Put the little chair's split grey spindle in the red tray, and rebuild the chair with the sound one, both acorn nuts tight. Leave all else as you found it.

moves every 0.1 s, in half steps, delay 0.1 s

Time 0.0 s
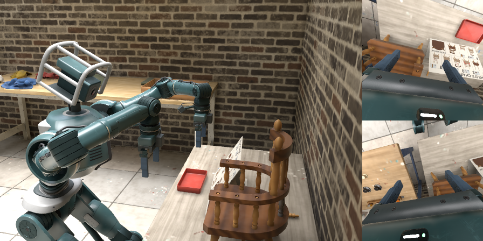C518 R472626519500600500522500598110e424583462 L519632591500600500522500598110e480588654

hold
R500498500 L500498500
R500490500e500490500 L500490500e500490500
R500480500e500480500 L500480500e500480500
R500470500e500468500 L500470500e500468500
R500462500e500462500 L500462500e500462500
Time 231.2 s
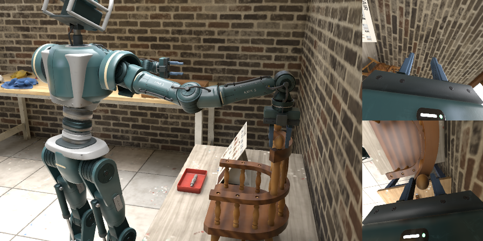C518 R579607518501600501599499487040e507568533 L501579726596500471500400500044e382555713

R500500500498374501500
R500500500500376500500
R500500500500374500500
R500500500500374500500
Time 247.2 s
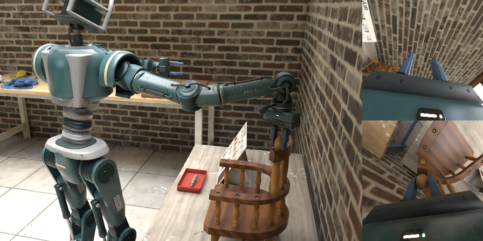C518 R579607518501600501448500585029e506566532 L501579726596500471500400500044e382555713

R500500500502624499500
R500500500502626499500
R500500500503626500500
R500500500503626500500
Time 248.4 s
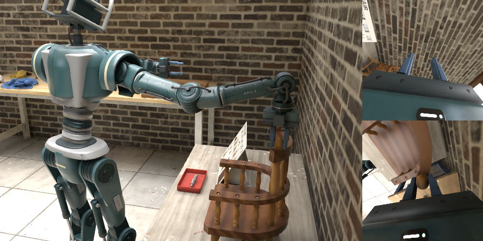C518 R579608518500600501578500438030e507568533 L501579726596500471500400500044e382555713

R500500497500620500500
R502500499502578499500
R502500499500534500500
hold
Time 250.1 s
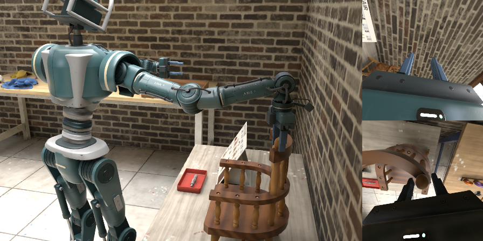C518 R579608518501600501511501401046e507569533 L501579726596500471500400500044e382555713

R500476500500488500500
R500456500500478500500
R500442503500470500510
R506442516499460496500
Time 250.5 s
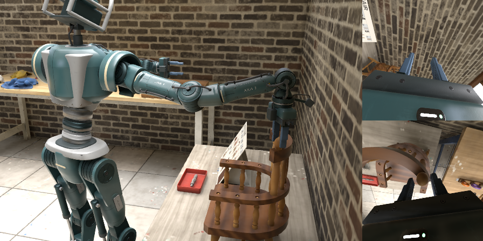C518 R579603518501600501519501402046e508566534 L501579726596500471500400500044e382555713

R510454536502452490500
R510474571511436485500
R503494601520420483500e487536488
R489512618528414483500e482546486
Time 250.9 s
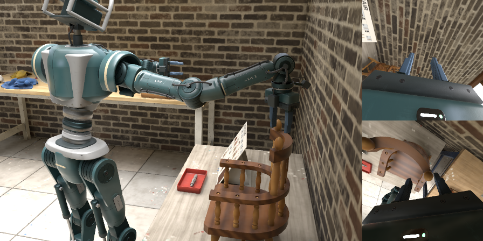C518 R581593526507600505552501415056e508565534 L501579726596500471500400500044e382555713

R475522626532416488500
R464526625530420489500
R460524618523424490500e486536496
R461522604515430490500e491516492
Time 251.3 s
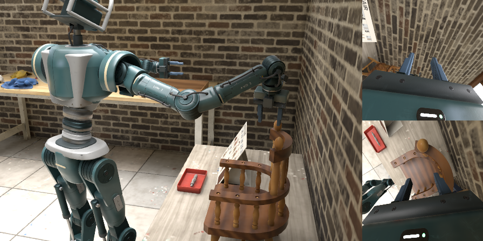C518 R576597554506595531594505466056e504577532 L501579726596500471500400500044e382555713

R466516583506442492500e495502494
R475512556500458494500
R485506534499474496500
R492502515500486497500
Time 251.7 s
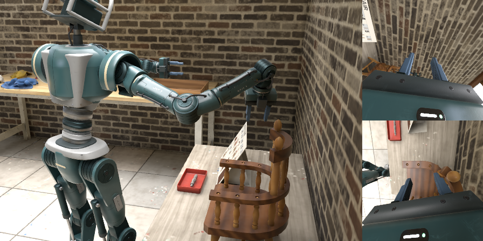C518 R570599569500594535600499503056e504577531 L501579726596500471500400500044e382555713

R498500504
R500500500500500500500
hold
hold
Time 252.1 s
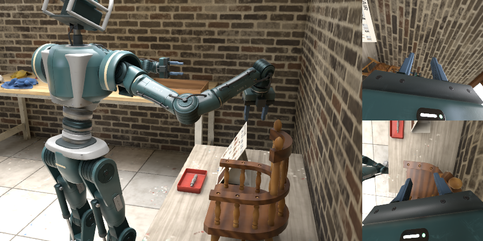C518 R569599570499594535600498507056e504577531 L501579726596500471500400500044e382555713

hold
hold
hold
R502502499
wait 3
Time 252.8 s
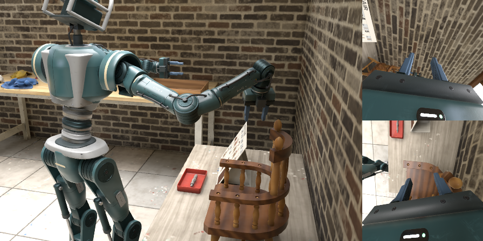C518 R569600570499594534600499506056e504577531 L501579726596500471500400500044e382555713

B504500502
B515501509
B530503519
B545505528
R501500507 B555506533
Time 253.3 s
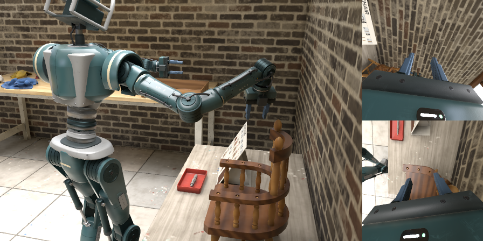C518 R572600579499594535600498509056e508577539 L500578733596500473500400500044e382555718

B559506536
B558506536
B551505532
B540504525
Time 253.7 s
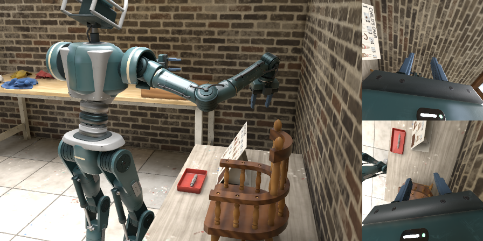C518 R585600619495594534598499519056e524577573 L497579765599500483500400500044e381555738

B526502517
B512501508
B510499507
B521498513
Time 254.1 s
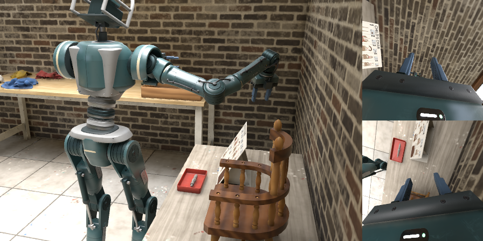C518 R589600641493594533597499524056e532577592 L494579782599500488500400500044e380555749

B538497524
B552496531
B559496536
B560496536
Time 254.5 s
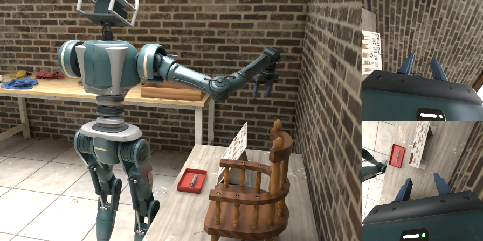C518 R596600668491594533595498531056e544577619 L491579802600500496500400500044e380555763

B554496534
B545496528
B531497519
B515499509
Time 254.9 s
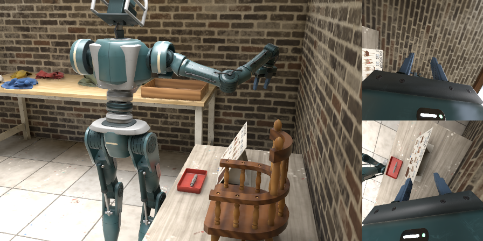C518 R602600702488594532592499539056e553577643 L486579827600500504500400500044e379555775

hold
hold
hold
hold
